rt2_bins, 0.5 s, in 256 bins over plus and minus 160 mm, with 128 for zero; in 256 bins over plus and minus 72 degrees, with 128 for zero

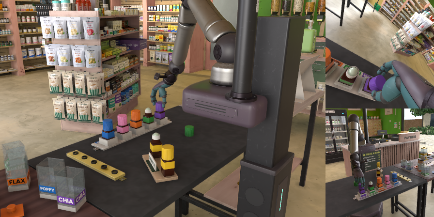R 577 -230 111, -1 0 -100, 99 -15 -1, 49, tips 15 15 124, 24 79 125, 6 79 125, -10 40 66, -21 39 60. Base. Camera -442 947 582, 62 -73 -30, -76 -65 0

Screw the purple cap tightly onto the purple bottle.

0 129 128 128 128 128 201 124 128 128 128 128 128 128 128 128 128 128 128 128 128 128 128 128 128 128
